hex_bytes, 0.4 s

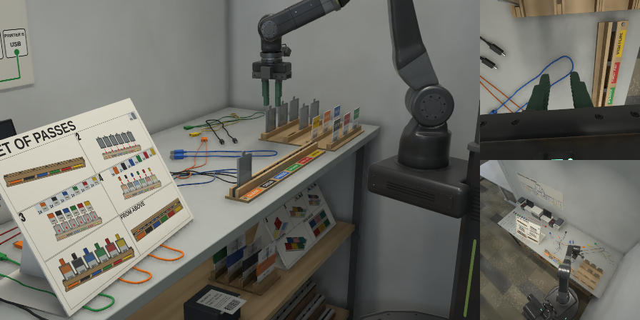R 97 359 1695, 2 100 -1, 87 -3 -49, 28. Base. Camera 1413, 0 31 95, 100 0 0

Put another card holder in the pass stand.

C375DA86E82A7FA845BF1800800800
